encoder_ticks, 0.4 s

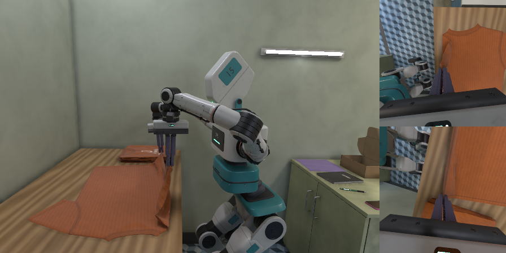R joints 126 46 -112 103 -62 93 -38, 417 -229 100, -9 0 -100, 100 0 -9, 4. L joints 136 49 -109 96 -59 104 -44, 421 268 200, 0 0 -100, 100 0 0, 4. Torso joints 202. Base. Camera 525 1155 518, -19 -96 -19, -98 19 3
3477,2576,770,3220,1342,3102,1611,4,3594,2608,810,3142,1374,3226,1546,4,202,0,0,2048

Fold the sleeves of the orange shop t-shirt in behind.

3497,2586,756,3242,1376,3117,1618,5,3629,2613,800,3154,1409,3250,1555,1,202,0,0,2048
